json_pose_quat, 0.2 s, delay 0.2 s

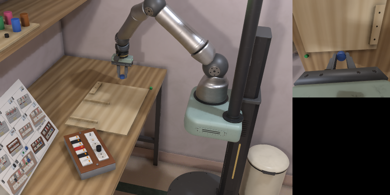R 540 -188 74, 1 0 -100, 100 3 1, 28. Base. Camera 23 1431 996, 19 -83 -53, -97 -24 2
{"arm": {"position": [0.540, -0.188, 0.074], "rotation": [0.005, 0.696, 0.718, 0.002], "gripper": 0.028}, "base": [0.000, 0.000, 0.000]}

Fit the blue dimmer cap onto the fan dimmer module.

{"arm": {"position": [0.537, -0.074, 0.097], "rotation": [0.002, 0.683, 0.730, 0.002], "gripper": 0.000}}
